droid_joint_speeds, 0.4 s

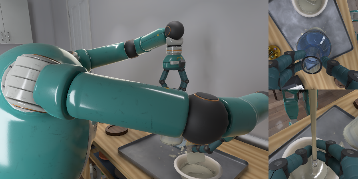R joints 84 42 -64 56 122 -107 -41, 471 -138 129, -63 38 -68, 33 92 21, 1, tips 0 -8 145, 12 11 146, -12 10 146. L joints 108 43 -65 91 -80 101 -110, 470 43 279, 0 0 -100, -100 7 0, 26, tips 0 21 145, 12 -21 146, -12 -22 146. Torso joints 457. Base. Camera 160 -648 447, 21 96 -21, 98 -22 -3

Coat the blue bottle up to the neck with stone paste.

[0.07, 0.36, 0.09, 1.30, -0.54, 0.65, 0.34, 1.00, 0.000, 0.000, 0.000, 0.000, 0.000, 0.000, 0.000, 0.000, 0.000, -0.06, -0.03, 0.10, -0.02, -0.06, 0.08, -1.66, 0.91, 0.000, 0.000, 0.000, 0.000, 0.000, 0.000, 0.000, 0.000, 0.000, 0.000, 0.000, 0.000, 0.000]
